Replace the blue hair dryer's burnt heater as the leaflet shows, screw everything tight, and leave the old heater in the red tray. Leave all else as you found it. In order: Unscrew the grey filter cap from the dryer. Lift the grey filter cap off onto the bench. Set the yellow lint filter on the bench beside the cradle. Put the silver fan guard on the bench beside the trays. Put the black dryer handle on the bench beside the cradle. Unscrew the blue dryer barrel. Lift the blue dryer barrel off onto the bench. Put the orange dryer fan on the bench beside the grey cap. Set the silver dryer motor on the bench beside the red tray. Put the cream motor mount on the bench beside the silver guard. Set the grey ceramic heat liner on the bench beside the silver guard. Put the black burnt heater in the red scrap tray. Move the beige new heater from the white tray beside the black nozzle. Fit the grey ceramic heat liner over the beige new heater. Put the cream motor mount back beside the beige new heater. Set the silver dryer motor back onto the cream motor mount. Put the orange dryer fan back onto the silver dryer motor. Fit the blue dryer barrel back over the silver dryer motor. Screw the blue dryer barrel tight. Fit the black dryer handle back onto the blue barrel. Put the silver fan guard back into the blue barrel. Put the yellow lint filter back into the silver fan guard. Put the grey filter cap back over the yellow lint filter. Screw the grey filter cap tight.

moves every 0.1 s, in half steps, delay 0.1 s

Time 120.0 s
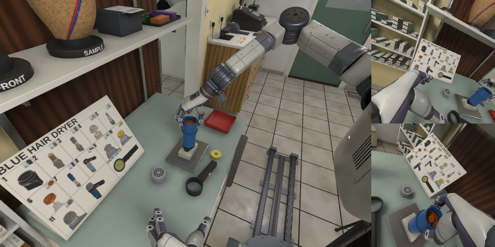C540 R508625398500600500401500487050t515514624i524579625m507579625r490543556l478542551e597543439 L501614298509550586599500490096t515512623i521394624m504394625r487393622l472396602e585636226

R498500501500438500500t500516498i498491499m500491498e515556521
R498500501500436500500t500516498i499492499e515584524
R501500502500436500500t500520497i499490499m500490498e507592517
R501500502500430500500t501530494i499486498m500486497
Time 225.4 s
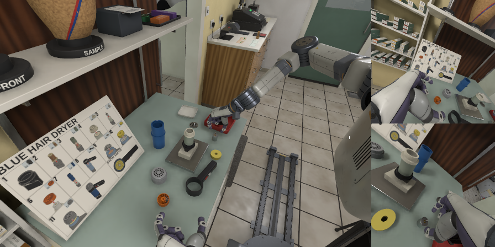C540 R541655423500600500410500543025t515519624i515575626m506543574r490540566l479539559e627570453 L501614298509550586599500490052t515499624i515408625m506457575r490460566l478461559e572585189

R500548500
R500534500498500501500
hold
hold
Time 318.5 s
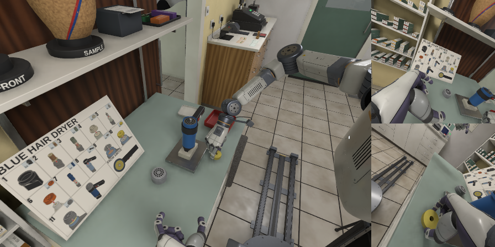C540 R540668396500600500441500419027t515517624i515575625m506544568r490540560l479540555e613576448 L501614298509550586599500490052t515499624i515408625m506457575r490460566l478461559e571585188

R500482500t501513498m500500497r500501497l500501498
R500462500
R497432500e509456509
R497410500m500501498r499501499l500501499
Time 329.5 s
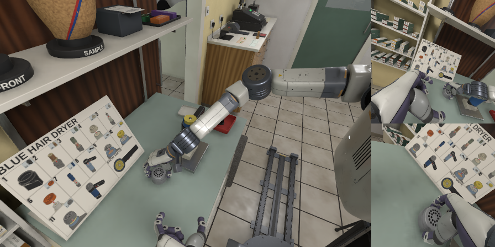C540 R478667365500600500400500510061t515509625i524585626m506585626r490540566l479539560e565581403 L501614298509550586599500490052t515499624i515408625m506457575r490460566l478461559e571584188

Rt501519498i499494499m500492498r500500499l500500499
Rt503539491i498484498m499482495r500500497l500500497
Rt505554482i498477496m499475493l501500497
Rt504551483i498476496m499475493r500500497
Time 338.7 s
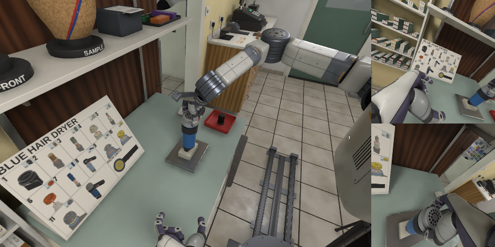C540 R508620398500600499474501597057t516511624i523583625m506584625r490543556l478542551e580557428 L501614298509550586599500490052t515499624i515408625m506457575r490460566l478461559e571585189

R500504500502620499500e440482415
R500504500499622498500e448480416
R500504500499618498500e457488422
R500502500499612498500e465494429
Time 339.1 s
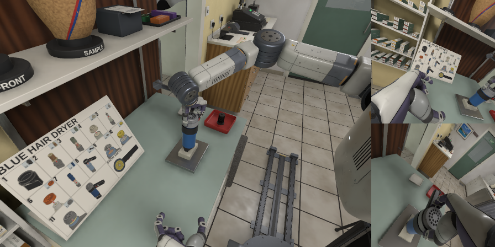C540 R508620398500600500550500586057t515511624i523583625m506584625r490543556l478542551e568555412 L501614298509550586599500490052t515499624i515408625m506457575r490460566l478461559e571585189

R499502498500600500500
R497502500500580500500t505551482i498474495m500473492e484518460
R499502498498552501500t502526496i499487499m500486498
R500502500498526501500t500499500i499500500m500500501
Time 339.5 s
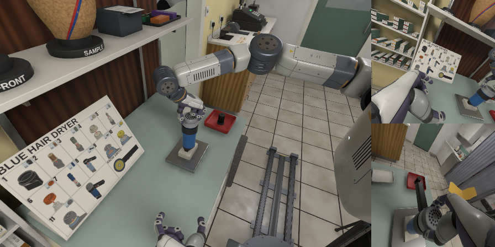C540 R508620398500600500591500542057t515511624i524583625m506584625r490543556l478542551e563556401 L501614298509550586599500490052t515499624i515408625m506457575r490460566l478461559e571585189

Rt500498500i500502500m500502500
Rt500496500i500504500m500504500
Rt501487499i500512500m500511500r500498502l500499502
Rt501490499m500511500r500499504l500499503
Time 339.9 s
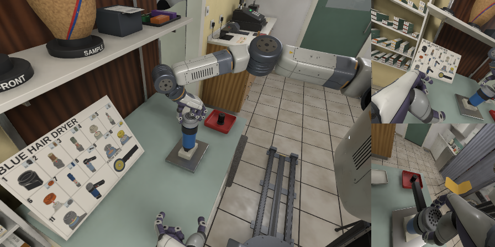C540 R508620398499600500594501535065t515507624i524587626m506587626r490543556l478542551e562557400 L501614298509550586599500490052t515499624i515408625m506457575r490460566l478461559e571585189

Rt500496500i500505500m500505500r500498507l501498506
Rt500503500i500496499m500496499l501500504
Ri500495500r500500504l501500502
Rt500503500r500500502l500500502
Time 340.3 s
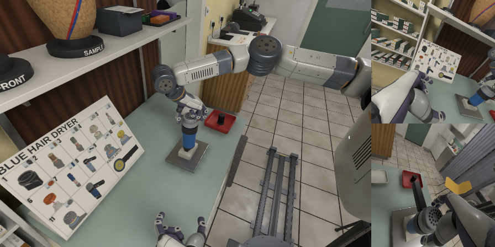C540 R508620398499600500594501535076t515501624i524592625m506592625r490541563l478540556e562557400 L501614298509550586599500490052t515499624i515408625m506457575r490460566l478461559e571585189

Rm500499500r500500502
hold
Rr500500502l500500502
Rr500499501
Rr500499501l501500501
Rl501499501
hold
R500500500500494500500
R500500500500472497500
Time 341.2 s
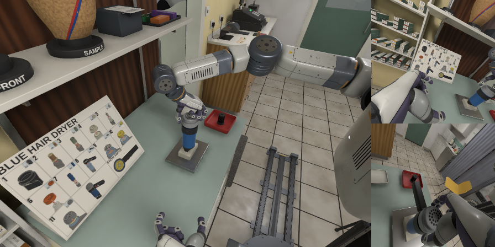C540 R508620398499600500593501536073t515503624i524591626m506590625r490540566l479539560e562557401 L501614298509550586599500490052t515499624i515408625m506457575r490460566l478461559e571585189

R500500500500446497500
R500500500502418499500e513458522
R500498500500400500500
R500498500500388500500
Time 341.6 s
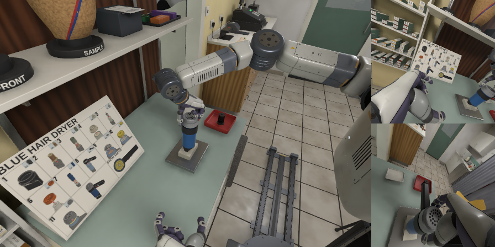C540 R507620398500600500572500569073t515503624i524590626m506590625r490540566l479539560e564553403 L501614298509550586599500490052t515499624i515408625m506457575r490460566l478461559e571585189

R501498502499384498500e540448553
R501500502500382500500
R502500499498382501500e556470573
R503500498497382500500
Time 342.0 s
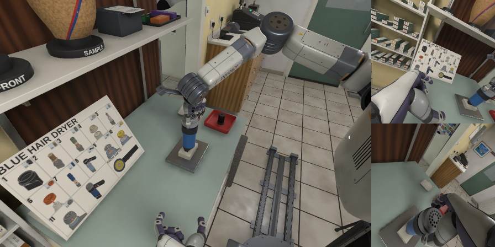C540 R507620399501600500503500600073t515503624i524590626m506590625r490540566l479539560e571543412 L501614298509550586599500490052t515499624i515408625m506457575r490460566l478461559e571585189

R502498499499382498500
R500500500500382500500
R500500500498384501500e576500573
R503500500498382501500
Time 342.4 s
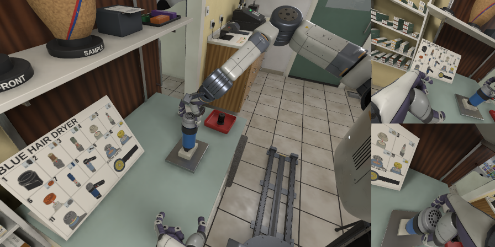C540 R508620398501600500431501572073t515503624i524590626m506590625r490540566l479539560e583540427 L501614298509550586599500490052t515499624i515408625m506457575r490460566l478461559e571585189

R501500502498386501500e571504555
R501502502498400501500
R498500501497414500500
R498500501497422500500
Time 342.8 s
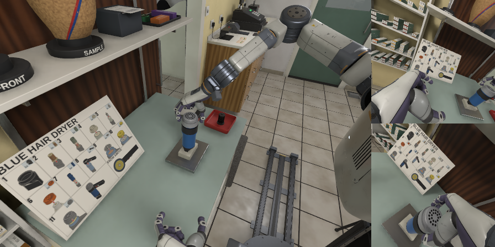C540 R508620398501600500400501509073t515503624i524590626m506590625r490540566l479539560e596541438 L501614298509550586599500490052t515499624i515408625m506457575r490460566l478461559e571585189

R497500502498426501500
R498500501500428503500
R500500503500428500500
R500500503500426500500
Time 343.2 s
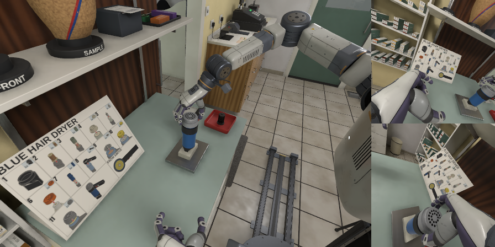C540 R508620398501600500408500461073t515503624i524590626m506590625r490540566l479539560e600546442 L501614298509550586599500490052t515499624i515408625m506457575r490460566l478461559e571585188

R501502502500418500500
R500502500498412501500
R499500498500400500500
R499500498500390500500e427540451
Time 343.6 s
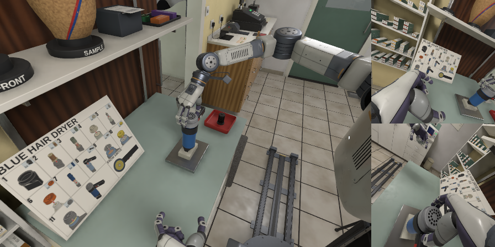C540 R508620398501600500441500419073t515503624i524590626m506590625r490540566l479539560e598559442 L501614298509550586599500490052t515499624i515408625m506457575r490460566l478461559e571585189

R499500498500382500500
R499500498498380501500e404514416
R499500498500382500500
R500500497500390500500
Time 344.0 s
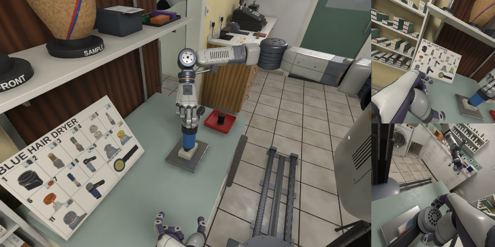C540 R508620398500600499514499401073t515503624i524590626m506590625r490540566l479539560e583565431 L501614298509550586599500490052t515499624i515408625m506457575r490460566l478461559e571585189

R502500499502408499500
R501500502502426499500t500506500i500496500m500495500
R500500503504454499500i500489500m500490500
Rt500506500m500495500
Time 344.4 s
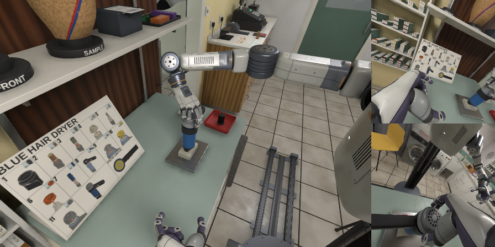C540 R508620398501600498565498424068t515506624i524588626m506588625r490540566l479539560e569566414 L501614298509550586599500490052t515499624i515408625m506457575r490460566l478461559e571585189

Rt500506500i500496500m500495500
Rt500510500l500500499
Rt502530496i499489499m500487498r500500498l500500498
Rt504547487i498477496m500478494r500500497l501500497
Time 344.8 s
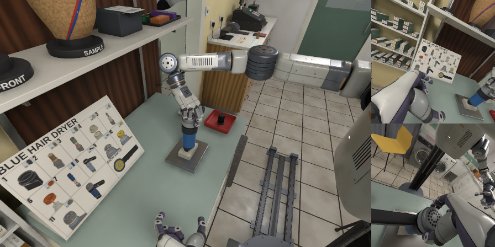C540 R508620398501600500569499427060t515509624i524584626m506584625r490540566l479539559e567566410 L501614298509550586599500490052t515499624i515408625m506457575r490460566l478461559e571585189

Rt504551483i498473495m500474492r500500497
R500500500500502500500t504551482i498471494m499472491r500500497l501501497
R500500500500522500500t504547485i498473495m499474492r500500497e513492522
R500500500500546500500t503541489i497477497m499477495r500500497l500500498
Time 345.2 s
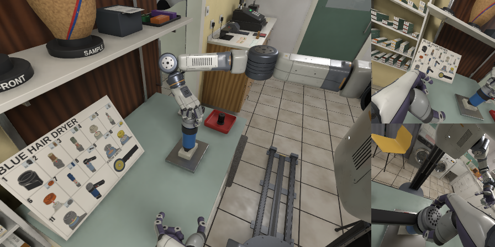C540 R508620398501600500568500426057t515511624i525583625m506584625r490540562l479539556e567566410 L501614298509550586599500490052t515499624i515408625m506457575r490460566l478461559e571585189

R501500502500576500500t503533493i497482498m500482496r500500497l500500498
R501502502500598500500t502525496i498486499m500486498l500500498e582502602
R501502502500614500500t501516498i499491499m500490498r500501497l500501498
R501500502500618500500t501512499i499493499m500492499l500501498
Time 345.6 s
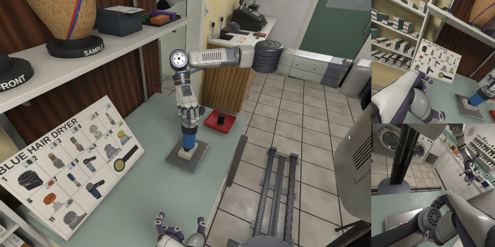C540 R508620398501600501522500402058t515510624i524583626m506584625r490540559l479540553e576565424 L501615298509550586599500490052t515499624i515408625m506457575r490460566l478461559e571585189

R500500500501620502500t501510499i499494499m500493499e599478584
R498500501500618503500t502516499i499492500m500491499r499501499l500501499
R500500500500608503500t502527496i499487499m500486497r499502500e572450547
R501500502500596503500t504540491i498480498m500480496e550430526
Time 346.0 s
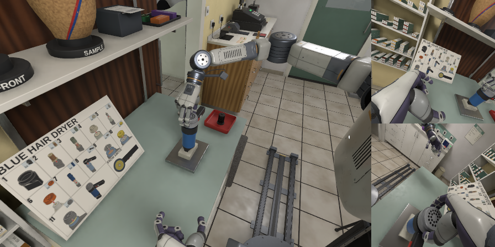C540 R508620398501600500447501415059t515509624i524583625m506583625r490541557l478541552e593562440 L501614298509550586599500490052t515499624i515408625m506457575r490460566l478461559e571585188

R500500500501586502500t504546487i498477496m500477494r500502499
R500500500500578500500
R500500500500572500500t504543489i498478497
R500500500500568500500t504538491i498481497m500481495e492442481
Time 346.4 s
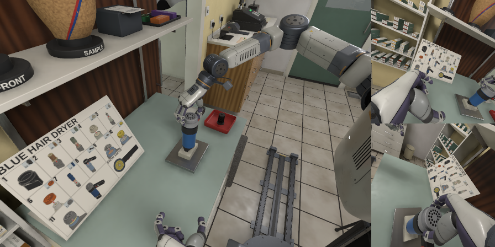C540 R508620398500600500410500456057t515510624i524582625m506583625r490543556l478541551e600549442 L501614298509550586599500490052t515499624i515408625m506457575r490460566l478461559e571585189

R502502499502570499500t503530495i498485498m500485497r500500499l500501499e489480488
R499502498500576497500t502521497i498490499m500489498e486524498
R498500501500584500500t502515499i499493500m500492499e484544502
R498500504500596500500t502512499i499494500m500493499
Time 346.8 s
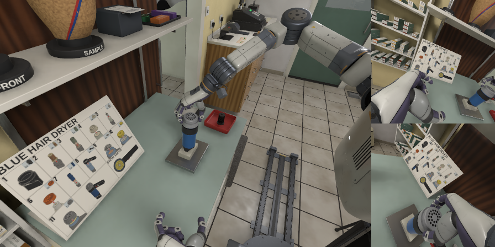C540 R508620398501600500400501502059t515509624i524583625m506583625r490543556l478542551e599543440 L501614298509550586599500490052t515499624i515408625m506457575r490460566l478461559e571585188

R498500501500608500500t502515499i499493500m500492499
R499500498502618499500t502523497i498489499m499488498r500500501l501499501
R499502498502620499500t503536493i498482498m499482496e419500434
R499502498502622499500t505547487i498476496m499477494
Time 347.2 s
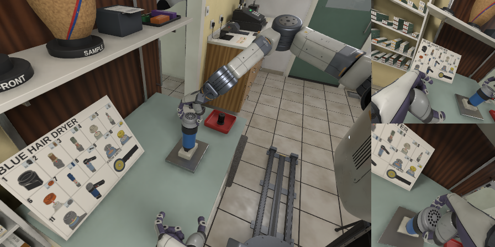C540 R508620398500600499425500567059t515509624i524583626m506583625r490543556l478542551e590548435 L501614298509550586599500490052t515499624i515408625m506457575r490460566l478461559e571585189

R500500500502620499500t505546487i498477496e422504421
R502500499500620497500t504544488i498479496m500479494r500500499e429510420
R500500500500620497500t504541490i498480497m500480495l500501500
R500500500500620497500t503535493i498483498m500483496
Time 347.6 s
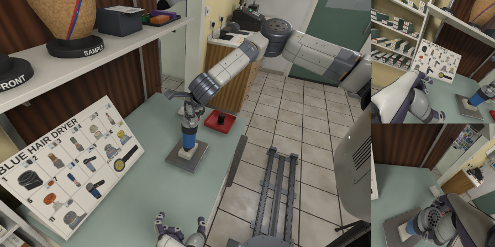C540 R508620398500600500495500600057t515510624i524582626m506582625r490543556l479541551e575549421 L501614298509550586599500490052t515499624i515408625m506457575r490460566l478461559e571585189

R502502499500620497500t502527495i498487498m500487497l500501499e449532428
R502502499500616497500t502520497i499491499m501490498e459514428
R502500499502612499500t501515499i499493500m501492499e464510432
R500500500500596500500m501493499e474514450
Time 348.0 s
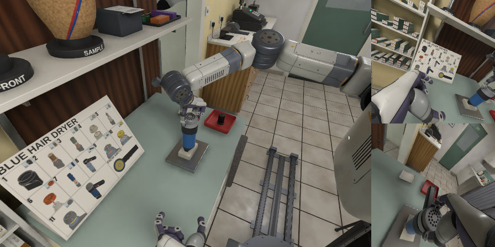C540 R508620398501600500567500574059t515509624i524582625m506583625r490543556l478542550e566554408 L501614298509550586599500490052t515499624i515408625m506457575r490460566l478461559e571585188

R500500500500578500500t501517499m500492499
R500500500500548500500t501508500i499496500m500496500
R500502500500522500500t500499500i500500499m499500500
R500500500t500497500i500502500m500502500
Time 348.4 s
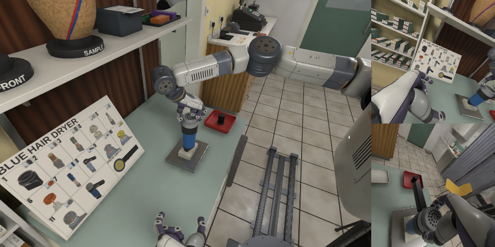C540 R508620398501600500593499537060t515508624i524583626m506583626r490543556l478542550e562557400 L501614298509550586599500490052t515499624i515408625m506457575r490460566l478461559e571585189

Rt500496500i500505500m500504500
Rt501493499i500509500m500508499r500499502l500499501
Rt500495500i500506500r500498506l501498505
Rt500498500i500502500m500503500r500499505l500498504
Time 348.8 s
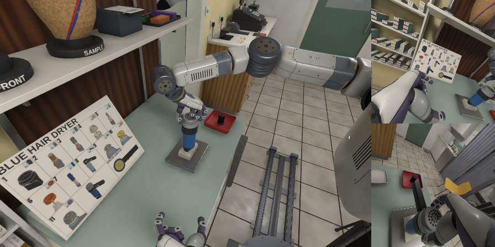C540 R508620398501600500593499536072t515503624i524590626m506589625r490542557l478542551e562558400 L501614298509550586599500490052t515499624i515408625m506457575r490460566l478461559e571585189

Rt500501500r500499503l501498506
Rt500502500r500500502l500500503
Rl500500503
Rr500500502l500500502
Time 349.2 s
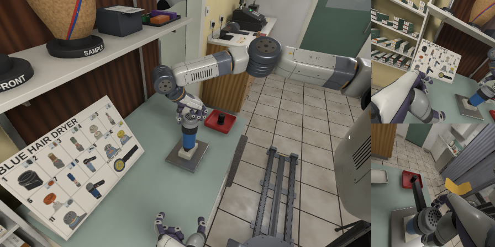C540 R508620398501600500593500537073t515503624i524590626m506591625r490541562l478540557e562557400 L501614298509550586599500490052t515499624i515408625m506457575r490460566l478461559e571585188

Rr500500502l501499502
Rl500500501
R500500500500494500500r500500502l500500501
R500500500501472502500
R500500500501444502500
R500500500501416502500r500499501e519456531
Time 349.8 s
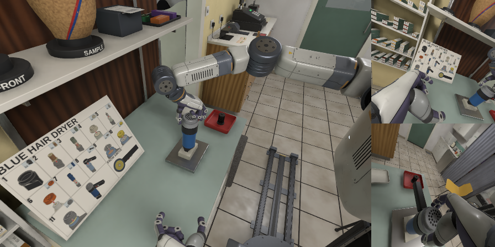C540 R508621398500600500591500542073t515503624i524590626m506591625r490541565l478539559e562557401 L501614298509550586599500490052t515499624i515408625m506457575r490460566l478461559e571585188

R500500500500398500500
R501498502502386499500
R502500499502382499500e540448553
R502500499500382500500
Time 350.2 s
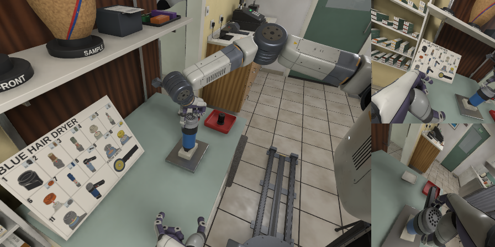C540 R508620398500600500549500587073t515503624i524590626m506591625r490540566l478539559e567548408 L501614298509550586599500490052t515499624i515408625m506457575r490460566l478461559e571585188

R502500499500382500500e553456561
R500500500500382500500
R500500500500382500500e567474570
R500500500499384498500
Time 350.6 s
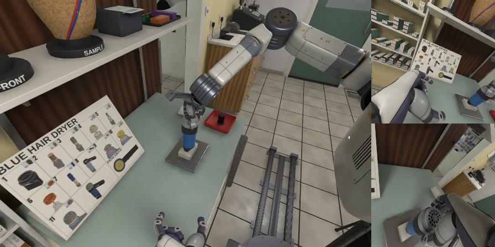C540 R508621398500600501471499596073t515503624i524590626m506591626r490540566l478539559e577540420 L501614298509550586599500490052t515499624i515408625m506457575r490460566l478461559e571585188

R503500500499380498500e577492571
R503500500500380500500
R501500502498388501500e568504555
R500500503500402500500
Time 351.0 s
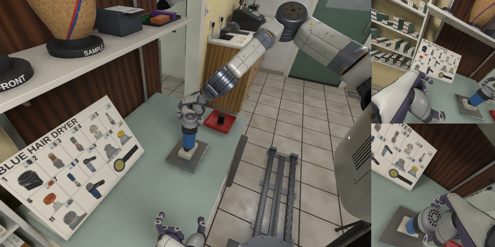C540 R508620398500600501412500547073t515503624i524590626m506591626r490540566l478539559e590538433 L501614298509550586599500490052t515499624i515408625m506457575r490460566l478461559e571585188

R498500501500418500500e533490519
R498500501499428498500
R496500501498432501500
R496500501498434501500e518558529
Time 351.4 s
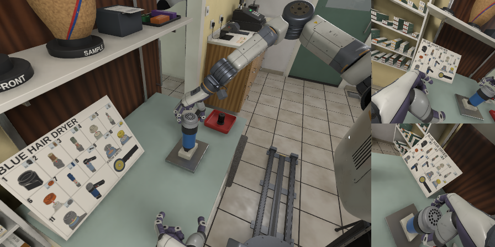C540 R508621398501600501400501490073t515503624i524590626m506591626r490540566l478539559e598538438 L501614298509550586599500490052t515499624i515408625m506457575r490460566l478461559e571585188

R500500503498436501500e516590533
R502500503500432500500
R502502503500426500500
R499500498500418500500
